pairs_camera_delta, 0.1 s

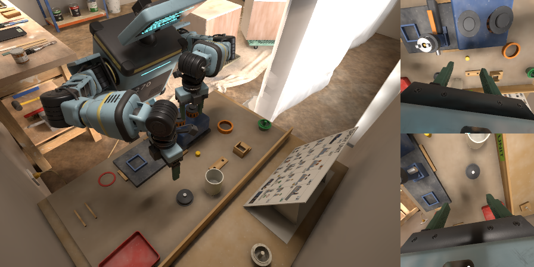R -104 102 722, -5 67 74, 61 60 -51, 85. L -34 -78 883, -4 68 74, 88 -32 34, 62. Base. Camera 835, 5 -67 -74

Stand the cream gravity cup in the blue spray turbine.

R: position x=+17 y=+3 z=+9 | L: position x=+44 y=-11 z=+13 rotation rx=+0.0 ry=-0.2 rz=-0.3 grip=-3 | base forward=+0 left=+0 turn_left=+0.0
